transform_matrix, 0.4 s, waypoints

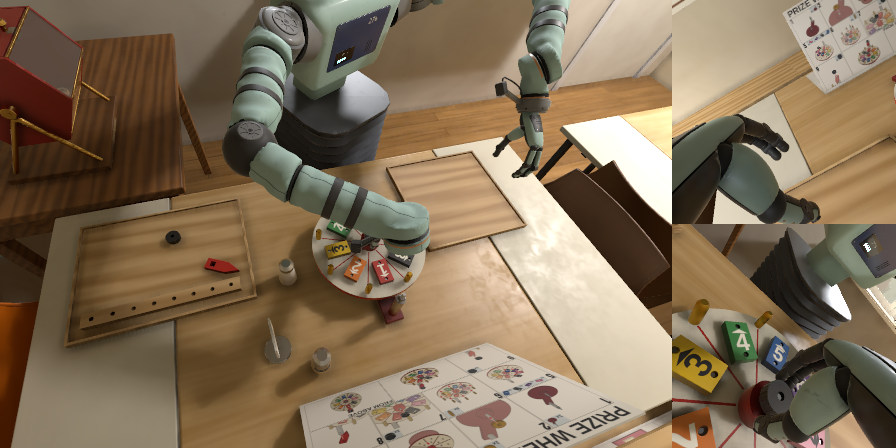R 491 -291 99, 0 0 -100, -80 60 0, 39, tips 13 13 105, 18 65 105, 4 65 105. L 595 42 192, -9 -28 -96, -94 33 -1, 57, tips 13 -4 104, 18 -74 105, 4 -74 105. Base. Camera 684 -635 706, -37 42 -83, 68 73 7
right matrix: -0.600 -0.800 0.003 0.491 -0.800 0.600 0.002 -0.291 -0.003 -0.001 -1.000 0.099; gripper: 0.039; thumb: 0.013 0.013 0.105; index: 0.018 0.065 0.105; middle: 0.004 0.065 0.105
left matrix: -0.321 -0.943 -0.090 0.595 -0.900 0.333 -0.280 0.042 0.294 -0.009 -0.956 0.192; gripper: 0.057; thumb: 0.013 -0.004 0.104; index: 0.018 -0.074 0.105; middle: 0.004 -0.074 0.105
base: 0.000 0.000 0.000

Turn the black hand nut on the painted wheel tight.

right matrix: -0.601 -0.799 0.002 0.491 -0.799 0.601 0.000 -0.291 -0.001 -0.001 -1.000 0.098; gripper: 0.027; thumb: 0.013 0.020 0.105; index: 0.018 0.060 0.105; middle: 0.004 0.058 0.105
left matrix: -0.313 -0.946 -0.086 0.596 -0.903 0.325 -0.282 0.043 0.295 -0.010 -0.956 0.191
